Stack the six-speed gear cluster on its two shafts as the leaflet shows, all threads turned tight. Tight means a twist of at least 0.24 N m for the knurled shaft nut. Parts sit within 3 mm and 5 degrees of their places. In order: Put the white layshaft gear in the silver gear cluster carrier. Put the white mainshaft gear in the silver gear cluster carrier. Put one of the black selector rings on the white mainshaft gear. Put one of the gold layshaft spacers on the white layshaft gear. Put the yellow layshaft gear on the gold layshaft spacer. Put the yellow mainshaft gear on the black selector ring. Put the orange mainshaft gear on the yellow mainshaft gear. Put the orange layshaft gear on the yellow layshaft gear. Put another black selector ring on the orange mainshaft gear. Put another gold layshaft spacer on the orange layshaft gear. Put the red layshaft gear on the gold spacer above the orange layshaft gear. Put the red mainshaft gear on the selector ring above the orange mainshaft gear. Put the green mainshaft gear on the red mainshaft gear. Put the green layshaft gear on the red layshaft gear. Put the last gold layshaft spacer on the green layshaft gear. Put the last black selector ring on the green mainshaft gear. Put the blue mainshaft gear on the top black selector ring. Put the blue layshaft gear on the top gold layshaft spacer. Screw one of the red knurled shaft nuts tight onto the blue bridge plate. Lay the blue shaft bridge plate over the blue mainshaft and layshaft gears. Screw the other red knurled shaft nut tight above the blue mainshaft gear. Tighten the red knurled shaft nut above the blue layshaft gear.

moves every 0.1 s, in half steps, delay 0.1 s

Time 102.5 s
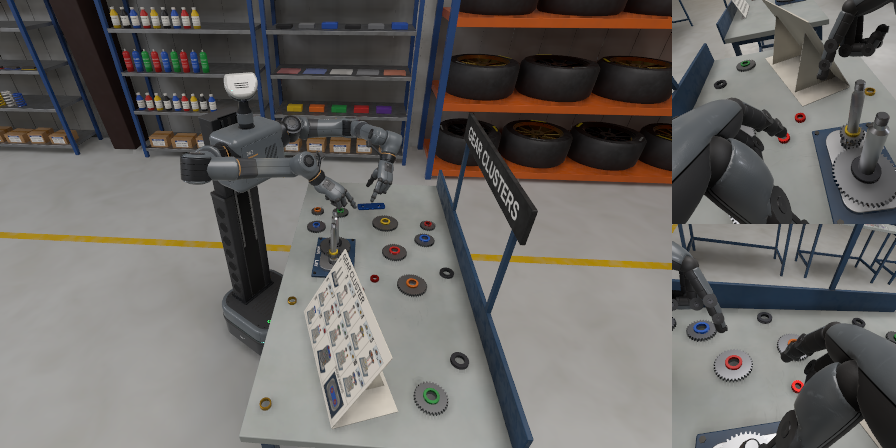C536 R506685553517592536584506447069t517488622i529604624m506544575r487540566e392629508 L538690582458591496479495598070t516512622i529395624m506456574r487460567e516662681

B484499571
B485499565
B486499558
B488499549
R498500497 B491499538
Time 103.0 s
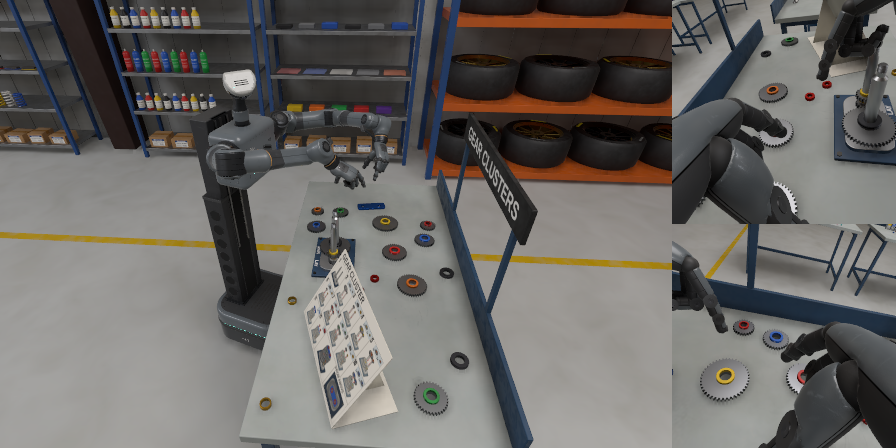C536 R514685588507592539595505470069t517488622i529604624m506544575r487540566e417628515 L538690623460591485455495589070t516513622i529395624m506456574r487460567e491662715

L499500496 B494499527
B496500515
R501502494 L503500493
hold
hold
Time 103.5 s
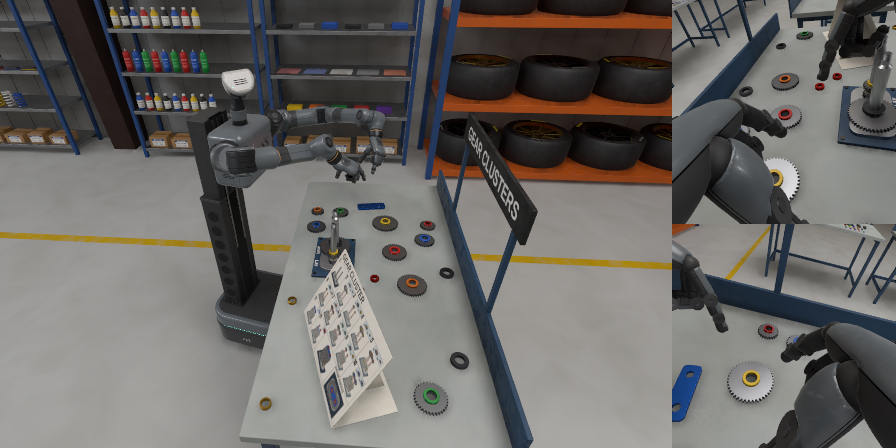C536 R515685597504592540597505477069t517488622i529604624m506544575r487540566e424629520 L537690634462591482449495586070t516513622i529395624m506456574r487460567e480662725

hold
L498500501
hold
hold
hold
hold
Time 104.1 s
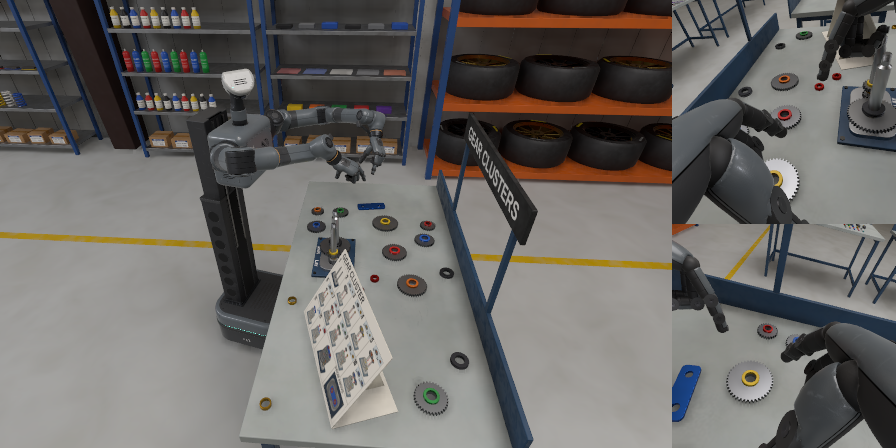C536 R515685597505592540597505476069t517488622i529604624m506544575r487540566e424629519 L537690634462591483449495586070t516513622i529395624m506456574r487460567e481662725

hold
R511518502500502500500 L511520495500496500500
R524538503500506500500 L522542490500490500500
R538556503500512500500 L535564484502482499500
R545568503499518498500 L547578481501474497500
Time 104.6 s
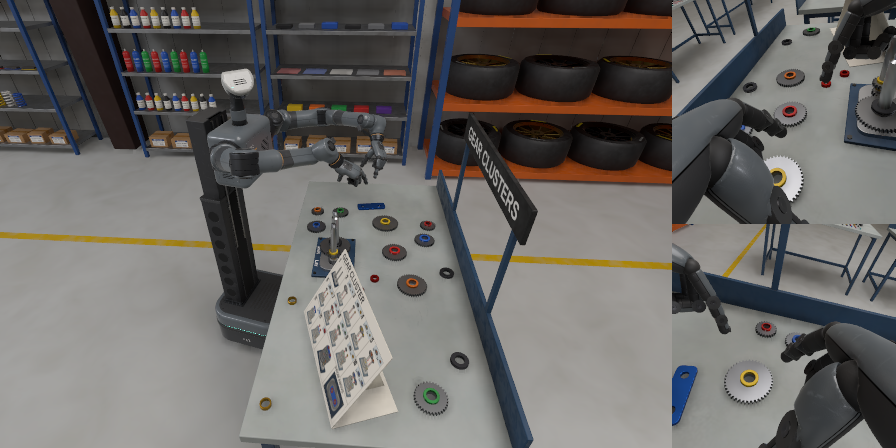C536 R519690598506592540596505473069t517488622i529604624m506544575r487540566e427631520 L540696632463591481445495583070t516513622i529395624m506456574r487460567e481664724

R551578504497522499500 L551586478499470496500
R553584508497524499500e559548535 L552592480502466496500
R553584508498524497500e554546538 L552592480502464496500
R555586507498524497500e553554544 L551592478501466494500
R557586506499526498500e550560546 L548588478502468496500
